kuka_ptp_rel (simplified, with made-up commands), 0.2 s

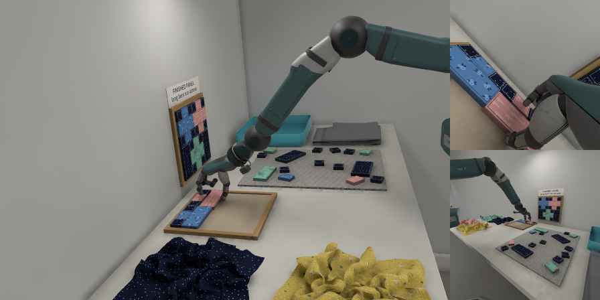R joints 21 64 78 -12 -4, 744 -252 34, 20 -13 -97, 93 -29 23, 36, tips 15 11 125, 15 82 125, 6 44 75. Torso joints 664. Base. Camera 685 837 518, 0 -95 -30, -99 3 -10

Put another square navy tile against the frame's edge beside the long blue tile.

PTP_REL {A1 -0.10, A2 0.48, A3 -1.05, A4 0.57, A5 0.06}
GRIP(36.5)
